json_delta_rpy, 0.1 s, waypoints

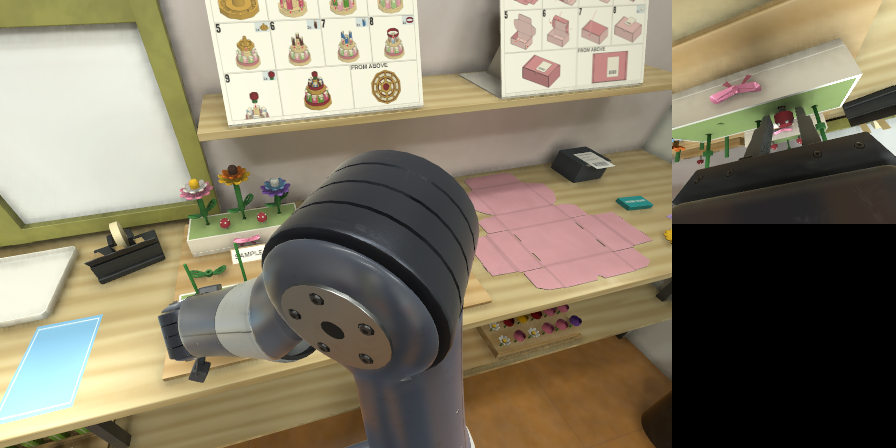R 437 259 94, 67 0 -74, 0 100 -1, 35. Base. Head -14 41. Camera 22 134 634, 73 -18 -66, -24 -97 0

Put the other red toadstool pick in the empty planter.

{"arm": {"position": {"x": -39.4, "y": -7.2, "z": 18.1}, "rotation": {"roll": 0.1, "pitch": 0.0, "yaw": 0.0}}, "base": {"forward": 0.2, "left": -0.2, "turn_left": 0.0}, "head": {"pan": 0.2, "tilt": 0.0}}
